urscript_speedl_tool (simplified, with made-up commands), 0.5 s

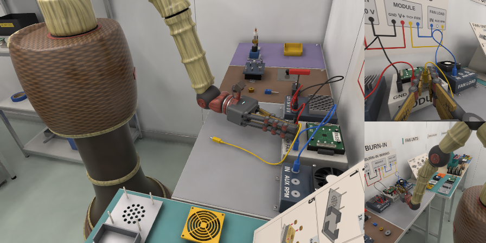R 250 458 562, 75 5 -66, -66 -1 -75, 11. Base. Camera 541, -6 58 81, 99 10 0

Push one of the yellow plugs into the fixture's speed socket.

speedl(in_tool([-0.012, 0.000, -0.002, 0.00, -0.02, 0.00]), a=5)
rq_move(255)
set_base([0.000, 0.000, 0.000])
